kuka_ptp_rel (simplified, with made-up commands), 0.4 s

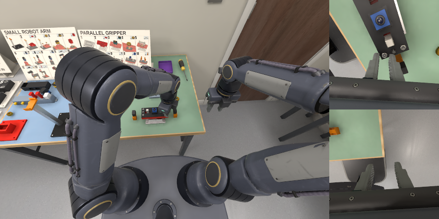R joints 13 1 16 119 -23 63 14, 337 -249 172, 0 0 -100, 0 -100 0, 40. L joints -58 47 -27 101 4 48 96, 384 -45 80, 0 0 -100, 89 -47 0, 18. Torso joints 431. Base. Head -4 58. Camera 40 -6 670, 53 -4 -85, -7 -100 0

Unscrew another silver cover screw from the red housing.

L: PTP_REL {A1 0.65, A2 -1.79, A3 1.75, A4 0.18, A5 -2.67, A6 0.78, A7 -6.17}
L: GRIP(24.2)
